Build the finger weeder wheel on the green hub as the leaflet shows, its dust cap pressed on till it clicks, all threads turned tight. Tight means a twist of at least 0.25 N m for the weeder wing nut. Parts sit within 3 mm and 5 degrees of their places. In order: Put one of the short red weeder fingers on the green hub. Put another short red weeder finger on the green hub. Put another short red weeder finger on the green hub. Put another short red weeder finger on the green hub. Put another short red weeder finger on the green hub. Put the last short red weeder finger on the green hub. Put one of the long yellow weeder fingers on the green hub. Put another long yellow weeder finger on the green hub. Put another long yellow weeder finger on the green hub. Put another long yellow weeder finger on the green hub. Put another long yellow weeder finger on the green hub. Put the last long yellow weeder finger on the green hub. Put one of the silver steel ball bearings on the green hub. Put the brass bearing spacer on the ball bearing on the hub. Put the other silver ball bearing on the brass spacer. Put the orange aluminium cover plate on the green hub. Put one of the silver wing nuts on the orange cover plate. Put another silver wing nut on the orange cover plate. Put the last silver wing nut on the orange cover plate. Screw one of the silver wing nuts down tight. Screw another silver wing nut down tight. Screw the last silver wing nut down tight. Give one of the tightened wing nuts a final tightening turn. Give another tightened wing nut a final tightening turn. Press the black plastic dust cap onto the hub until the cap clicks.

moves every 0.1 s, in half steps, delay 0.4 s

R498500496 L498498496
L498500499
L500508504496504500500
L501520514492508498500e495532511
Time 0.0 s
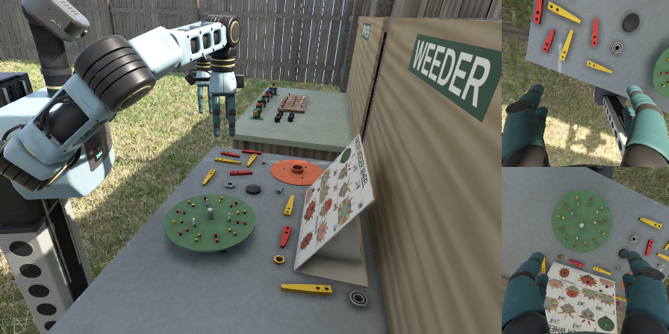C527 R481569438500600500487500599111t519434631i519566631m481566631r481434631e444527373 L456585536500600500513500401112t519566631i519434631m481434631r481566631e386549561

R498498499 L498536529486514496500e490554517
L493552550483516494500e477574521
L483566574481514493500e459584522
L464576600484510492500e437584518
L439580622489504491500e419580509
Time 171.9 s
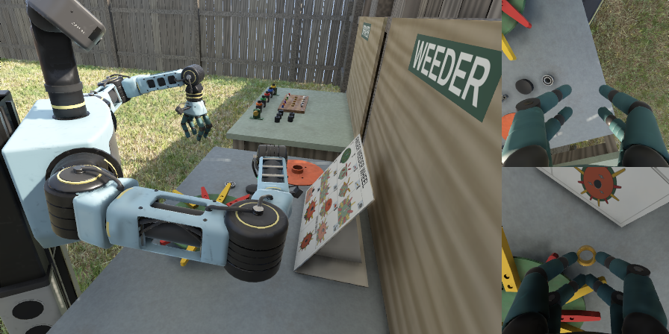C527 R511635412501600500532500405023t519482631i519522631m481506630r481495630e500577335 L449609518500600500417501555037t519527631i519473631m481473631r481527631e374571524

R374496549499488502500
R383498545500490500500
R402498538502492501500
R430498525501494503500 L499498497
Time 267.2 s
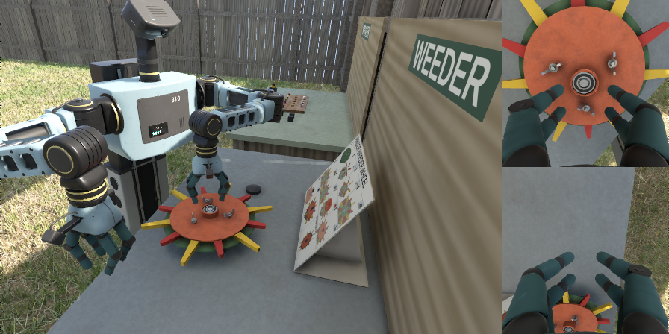C527 R432609355501600498403501526029t519477631i519523631m481523631r481477631e361571381 L471625439500600499402500480061t519539631i519462631m481462631r481538631e515574499

L562516613503494499500
L563524611503494499500
L562532609502494501500
L563542604
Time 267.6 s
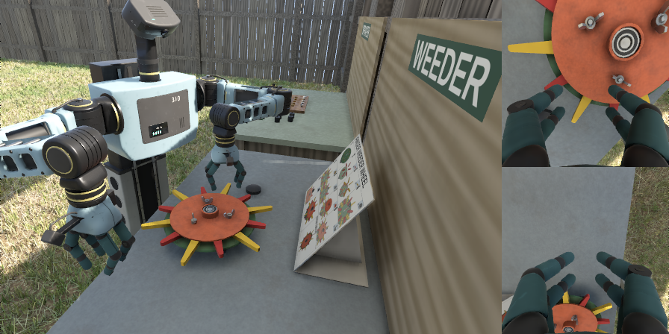C527 R432609355501600498403501526029t519477631i519523631m481523631r481477631e361571381 L482625459500600499403500476062t519539631i519461631m481461631r481539631e525574520

L562550601503496499500
L561556596503496499500
L555560590503494499500
L535560569
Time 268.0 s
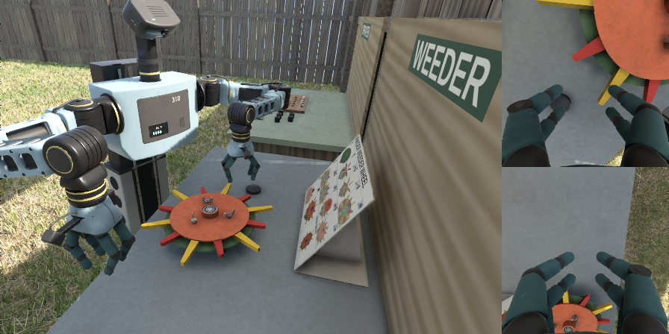C527 R432609355501600498403501526029t519477631i519523631m481523631r481477631e361571381 L495631480500600499404499473062t519539631i519461631m481461631r481539631e526577551

L513554543
L499534521
L498516508
hold
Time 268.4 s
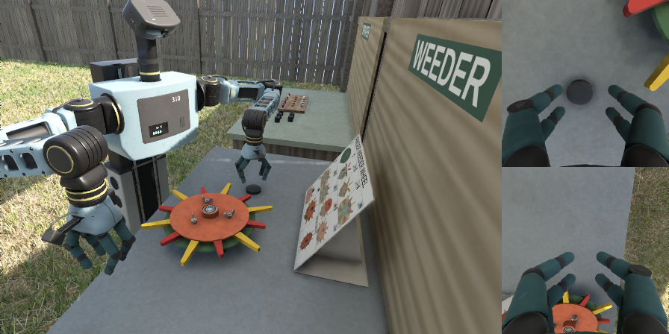C527 R432609355501600498403501526029t519477631i519523631m481523631r481477631e361571381 L504640495500600500405499470062t519539631i519461631m481461631r481539631e520578567

hold
hold
hold
hold
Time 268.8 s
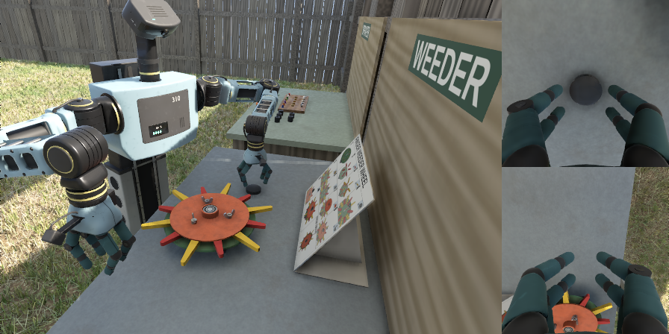C527 R432609355501600498403501526029t519477631i519523631m481523631r481477631e361571381 L505646498500600500405500470062t519539631i519461631m481461631r481539631e517579573

L498498499
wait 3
L499516502
L499530502t500495500i500505500m500505500r500495500
L499540502
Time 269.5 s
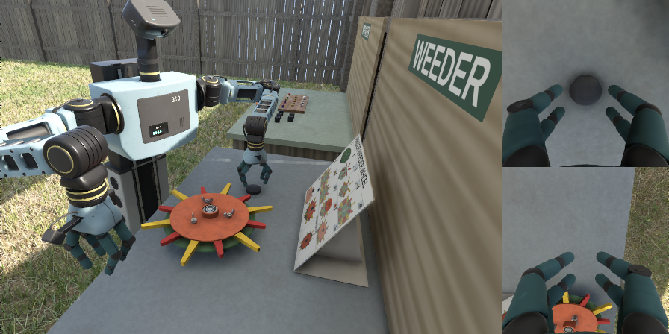C527 R432609355501600498403501526029t519477631i519523631m481523631r481477631e361571381 L505646498500600500405500470062t519539631i519461631m481461631r481539631e517579572

L499540502t500495500i500505500m500505500r500495500
L499528502t500495500i500505500m500505500r500495500
Lt500495500i500505500m500505500r500495500
Lt500495500i500505500m500505500r500495500
Lt500495500i500505500m500505500r500495500
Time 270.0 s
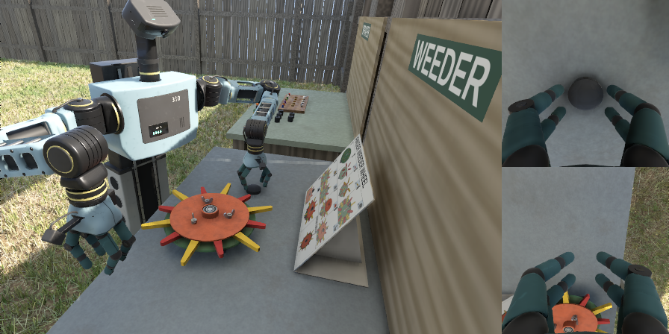C527 R432609355501600498403501526029t519477631i519523631m481523631r481477631e361571381 L505650498500600500405500470057t519536631i519464631m481464631r481537631e518580572

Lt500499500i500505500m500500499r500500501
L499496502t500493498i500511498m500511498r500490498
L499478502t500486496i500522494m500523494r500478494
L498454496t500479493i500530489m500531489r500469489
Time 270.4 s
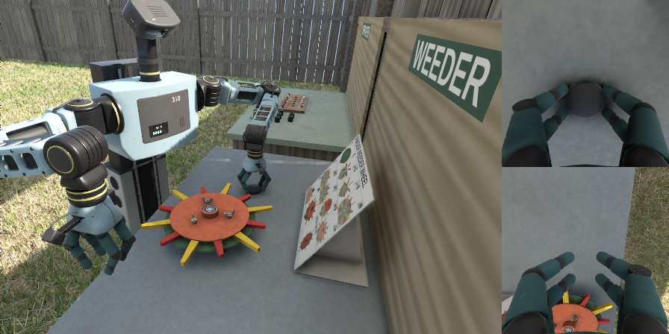C527 R432609355501600498403501526029t519477631i519523631m481523631r481477631e361571381 L505654498500600500405500470045t519530631i519469631m481468631r481531631e518582571

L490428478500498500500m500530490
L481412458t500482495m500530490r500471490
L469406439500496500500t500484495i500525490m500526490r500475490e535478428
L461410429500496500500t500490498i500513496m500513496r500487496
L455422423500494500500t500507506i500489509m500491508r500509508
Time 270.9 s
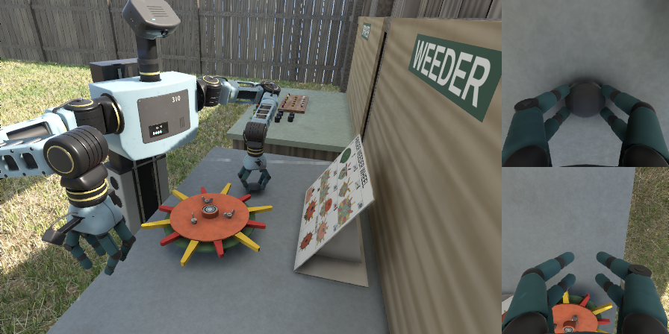C527 R432609355501600498403501526029t519477631i519523631m481523631r481477631e361571381 L505650498500600500405500470041t519528630i519471631m481470631r481530631e518581572

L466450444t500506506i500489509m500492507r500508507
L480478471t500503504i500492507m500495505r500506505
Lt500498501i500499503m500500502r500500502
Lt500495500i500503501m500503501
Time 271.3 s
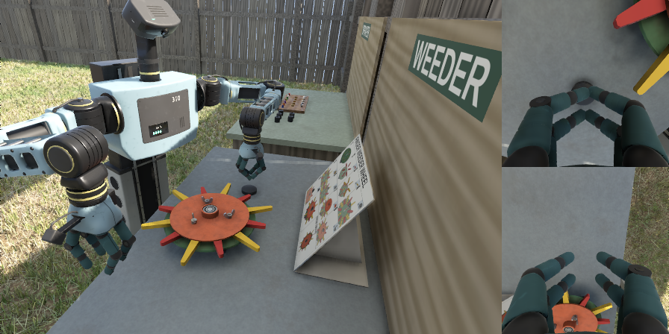C527 R432609355501600498403501526029t519477631i519523631m481523631r481477631e361571381 L500633486500600500405500467000t519509626i519498623m481494625r481506624e524576557

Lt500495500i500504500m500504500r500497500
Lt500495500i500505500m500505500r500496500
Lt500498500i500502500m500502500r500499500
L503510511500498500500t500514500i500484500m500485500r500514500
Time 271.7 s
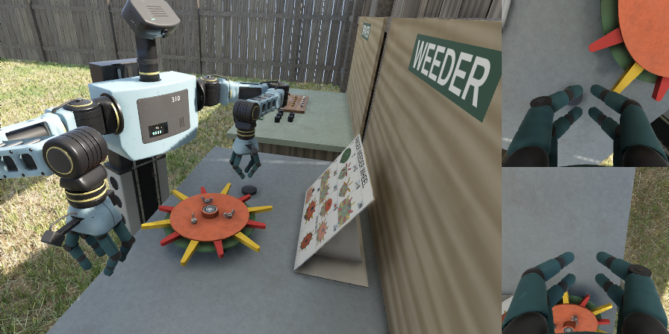C527 R432609355501600498403501526029t519477631i519523631m481523631r481477631e361571381 L496628481500600501406501466009t519514631i519489631m481488631r481512630e526576551

L507528528500494500500t500523500i500471500m500472500r500527500
L514552551500488500500t500529500i500469500m500470500r500529500
L519574568500484500500
L519578573500482500500r500511500
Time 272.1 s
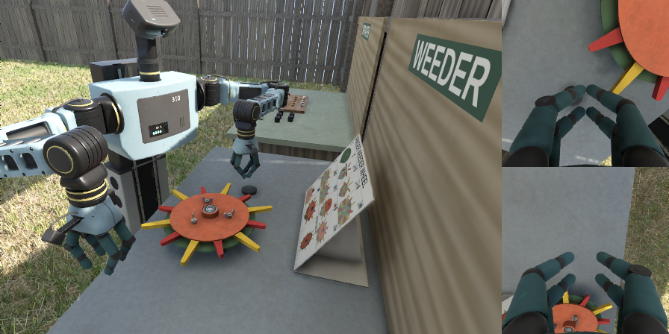C527 R432609355501600498403501526029t519477631i519523631m481523631r481477631e361571381 L496628481500600500406500466000t519509631i519493631m481493631r481509631e526576552

L516568566500484500500
L509544546
L504522524
Lm500499500
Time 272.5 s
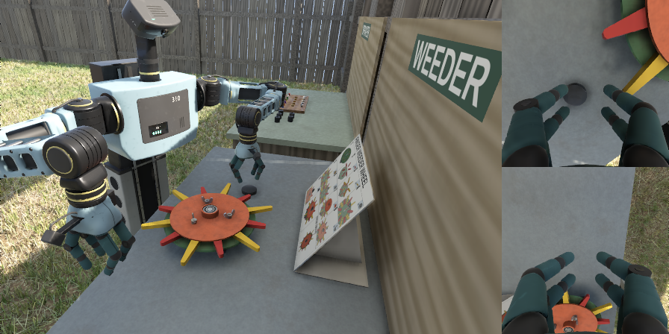C527 R432609355501600498403501526029t519477631i519523631m481523631r481477631e361571381 L499636488500600500408500460054t519536631i519465632m481466631r481535631e523578560

hold
hold
hold
L499514502498498499500
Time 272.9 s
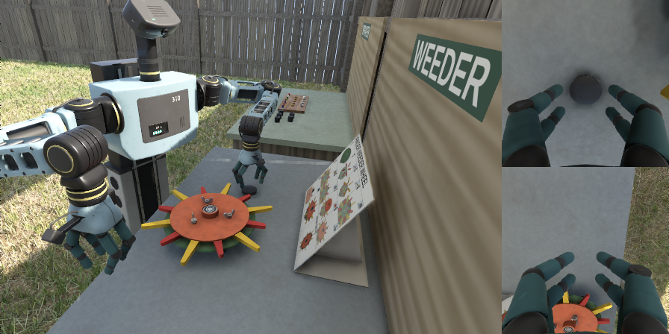C527 R432609355501600498403501526029t519477631i519523631m481523631r481477631e361571381 L501646497500600500411500454063t519540631i519461631m481461631r481539631e519580570

L498530499
L498540499
L500540500
L499528502
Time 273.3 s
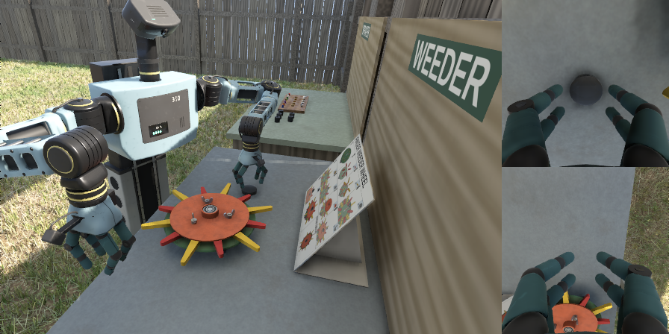C527 R432609355501600498403501526029t519477631i519523631m481523631r481477631e361571381 L501647497500600500411500454063t519540631i519461631m481461631r481539631e519580570

hold
hold
Lt500495500i500505500m500505500r500495500
hold
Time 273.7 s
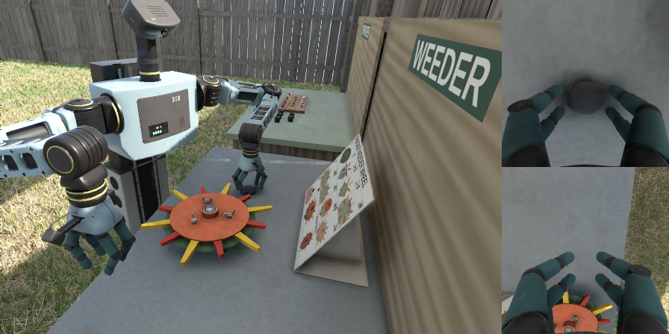C527 R432609355501600498403501526029t519477631i519523631m481523631r481477631e361571381 L501654496500600500412500453063t519540631i519461631m481461631r481539631e519583569

hold
Lt500495500i500505500m500505500r500495500
Lt500495500i500505500m500505500r500495500
Lt500495500i500505500m500505500r500495500
Lt500495500i500505500m500505500r500495500
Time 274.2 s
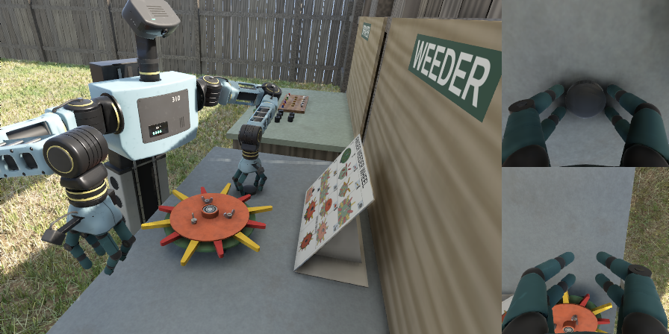C527 R432609355501600498403501526029t519477631i519523631m481523631r481477631e361571381 L501654496500600500412500453057t519536631i519463631m481463631r481537631e519583569

Lt500499500i500502500m500501500r500499500
Lt500492498i500513497m500512497r500488497
Lt500485496i500524493m500524493r500476493
Lt500480494i500531489m500531489r500469489
Lm500530490r500470490
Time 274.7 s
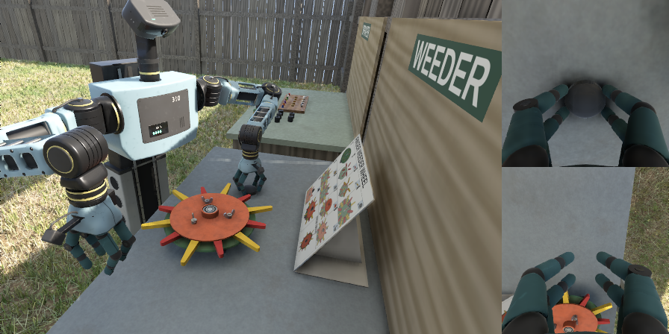C527 R432609355501600498403501526029t519477631i519523631m481523631r481477631e361571381 L501654496500600500412500453046t519530631i519469631m481468631r481532631e519583569

Lt499482495
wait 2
L500472500
L496444495
L488416474
L479404450e529478441
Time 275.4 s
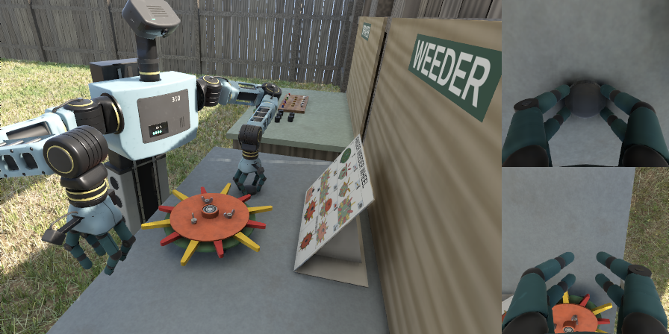C527 R432609355501600498403501526029t519477631i519523631m481523631r481477631e361571381 L501654496500600500412500453041t519528630i519471631m481471631r481529631e519583569

L468400429e538478408
L460404417e539472390
L452420407500502500500
L447436399
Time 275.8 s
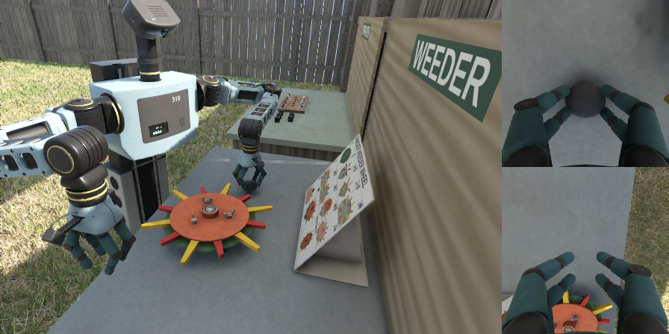C527 R432609355501600498403501526029t519477631i519523631m481523631r481477631e361571381 L500646495500600500412500453041t519528630i519471631m481471631r481529631e519581568

L443458390
L442476385499502502500
L442494380
L442506380
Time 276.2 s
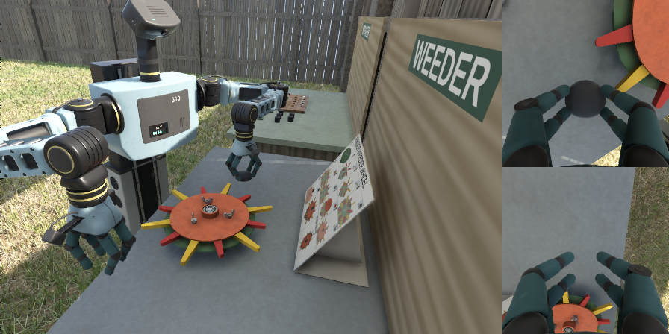C527 R432609355501600498403501526029t519477631i519523631m481523631r481477631e361571381 L493628478501600500411501454041t519528630i519471631m481471631r481529631e527576544

L441514382
L444520386497502501500
L452520402
L463518423
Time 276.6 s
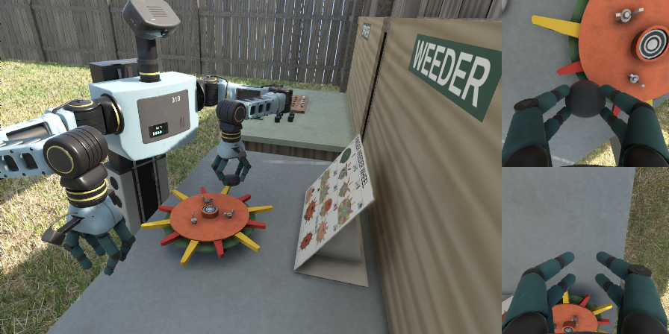C527 R432609355501600498403501526029t519477631i519523631m481523631r481477631e361571381 L484624460500600501411500455041t519528630i519471631m481471631r481529631e526575524

L479512454
L491506480
hold
L501500503498500499500
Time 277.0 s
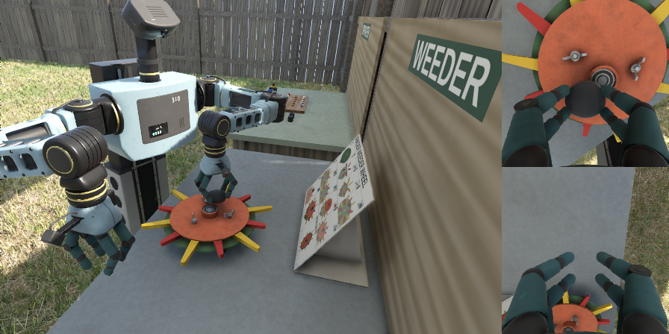C527 R432609355501600498403501526029t519477631i519523631m481523631r481477631e361571381 L473627437500600501410500455041t519528630i519471631m481471631r481529631e515576499

hold
Lt499479494i500534487m500534487r500466487
L498506503t499472489i500543478m500543479r500457479
L498514503t499471488i500544477m500544477r500456477
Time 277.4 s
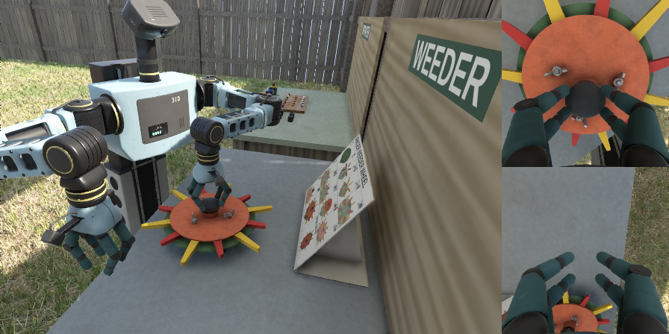C527 R432609355501600498403501526029t519477631i519523631m481523631r481477631e361571381 L471628433500600500410500455041t519528630i519471631m481471631r481529631e513576497

L498522503m500544477r500455477
L499524502i500544477
L501522503
L500518504
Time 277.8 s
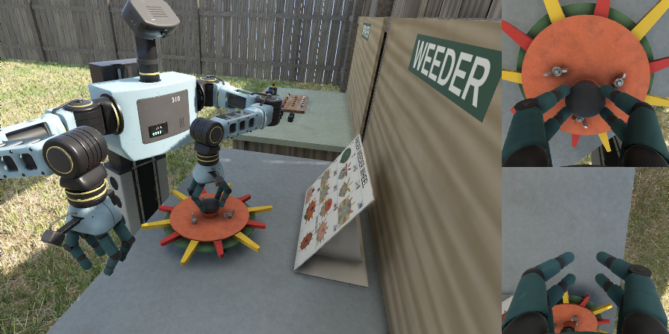C527 R432609355501600498403501526029t519477631i519523631m481523631r481477631e361571381 L471629433500600500410500455040t519527630i519472631m481471631r481529631e513577497

L500518504
L500524504
L501528503
L501532503
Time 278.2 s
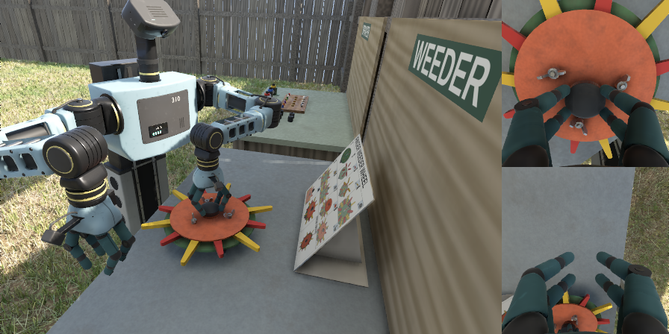C527 R432609355501600498403501526029t519477631i519523631m481523631r481477631e361571381 L471632433500600500410500455040t519527630i519472631m481471631r481529631e513578497

hold
hold
L501524503
L501514503
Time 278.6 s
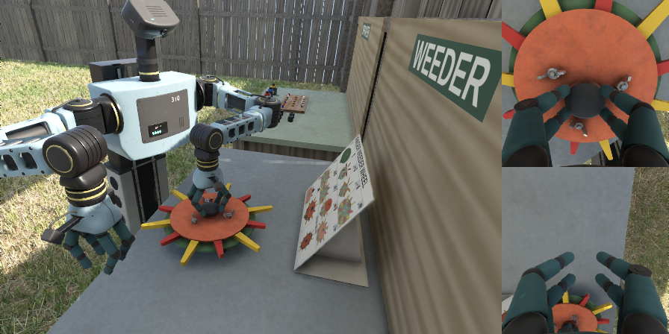C527 R431609356501600498403501526029t519477631i519523631m481523631r481477631e361571381 L471633433501600499410501455039t520527630i519472631m481471630r481529630e513578497

L501508503
L501504503
L500502504
hold
hold
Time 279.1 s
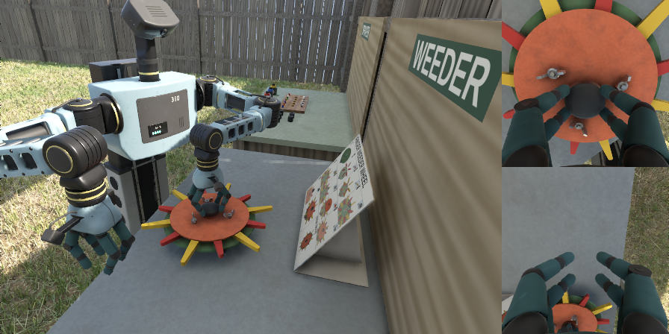C527 R432609355501600498403501526029t519477631i519523631m481523631r481477631e361571381 L471633433501600500410501456039t520527629i519472631m481471630r481528630e513578497

Lt499474490i500541480m500541480r500459480
L501500503t499480494i500534487m500534487r500467487
L501498503t499486497i500524493m500524493r500476493
L501494503t499491499i500516496m500516496r500484496
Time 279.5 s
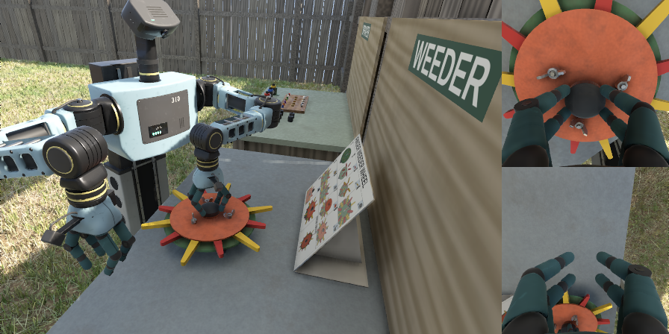C527 R432609355501600498403501526029t519477631i519523631m481523631r481477631e361571381 L471632433501600500410501456039t520527630i519472631m481471630r481528630e513578497

L500490504t499494499i500512497m500512497r500488497
L500488504t499495499i500509498m500509498r500491498
L498486503t499496500i500506499m500506499r500493499
Lt499497499i500505499m500504499r500494499
Lt499498500i500503500m500503500r500495500
L501500503t500498500i500504500m500504500r500496500
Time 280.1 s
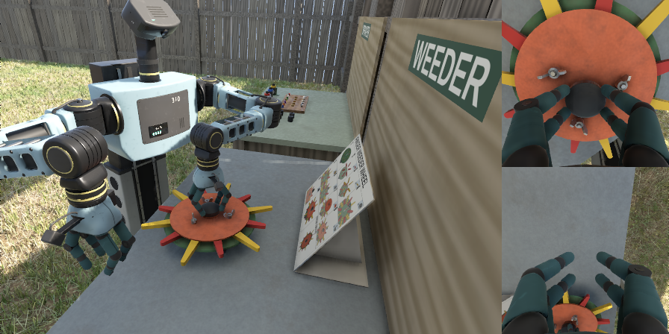C527 R432609355501600498403501526029t519477631i519523631m481523631r481477631e361571381 L471632433500600500410500455042t519529630i519471631m481471631r481530631e513578497

Li500502500r500498500
Lm500502500r500499500
Lt500498500i500502500m500502500r500499500
Lt500500501i500500501m500500501r500501500
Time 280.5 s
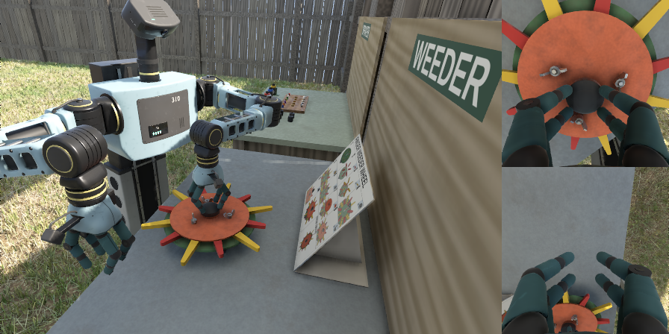C527 R432609355501600498403501526029t519477631i519523631m481523631r481477631e361571381 L471630433500600500410500455036t518526630i519474630m481474630r481525630e513577497

Lt500505501i500495501m500494501r500505501
Lt500511501i500489501m500489501r500510501
Lt500511500i500488500m500488500r500511500
Lt500508500i500490500r500509500
Li500495500
Li500498500
